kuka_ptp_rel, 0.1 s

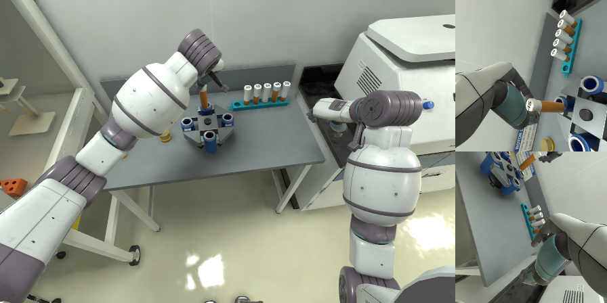R joints 20 14 15 126 27 -91 -48, 591 -362 966, 27 -33 -90, 77 64 0, 40, tips 22 17 153, 22 99 154, 9 54 93. L joints 60 20 -47 101 13 -86 6, 781 45 1011, 27 41 -87, -85 53 -2, 16, tips 21 -33 153, 23 -81 155, 9 -56 78. Torso joints 534. Base. Camera 143 -5 1499, 56 -4 -83, -6 -100 0

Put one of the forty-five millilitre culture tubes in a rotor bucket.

R: PTP_REL {A1 0.03, A2 0.02, A3 0.04, A4 -0.03, A5 0.05, A6 0.00, A7 -0.01}
R: GRIP(40.1)
L: PTP_REL {A1 -1.38, A2 2.29, A3 0.82, A4 2.97, A5 0.70, A6 -0.44, A7 0.09}
L: GRIP(0.6)
